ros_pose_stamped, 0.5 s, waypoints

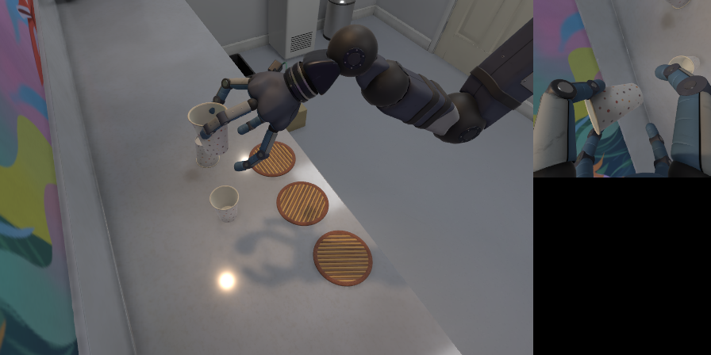R 543 -224 309, 74 -33 -59, -3 85 -52, 98, tips 0 -43 146, 70 0 146, 0 70 146, -51 3 148. Base. Camera 660 182 711, -27 -54 -80, -89 45 -1
pose: {position: {x: 0.5430, y: -0.2240, z: 0.3086}, orientation: {x: -0.124, y: 0.882, z: -0.241, w: 0.385}}
gripper: {position: 0.0976}
thumb: {thumb_x: 0.0000, thumb_y: -0.0433, thumb_z: 0.1460}
index: {index_x: 0.0704, index_y: 0.0000, index_z: 0.1464}
middle: {middle_x: 0.0000, middle_y: 0.0703, middle_z: 0.1464}
ring: {ring_x: -0.0508, ring_y: 0.0028, ring_z: 0.1475}
base: {forward: 0.0000, left: 0.0000, turn_left: 0.000}

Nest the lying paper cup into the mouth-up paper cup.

pose: {position: {x: 0.5430, y: -0.2241, z: 0.1910}, orientation: {x: -0.123, y: 0.882, z: -0.241, w: 0.386}}
gripper: {position: 0.0943}
thumb: {thumb_x: 0.0000, thumb_y: -0.0394, thumb_z: 0.1452}
index: {index_x: 0.0707, index_y: 0.0000, index_z: 0.1463}
middle: {middle_x: 0.0000, middle_y: 0.0707, middle_z: 0.1463}
ring: {ring_x: -0.0467, ring_y: 0.0001, ring_z: 0.1473}
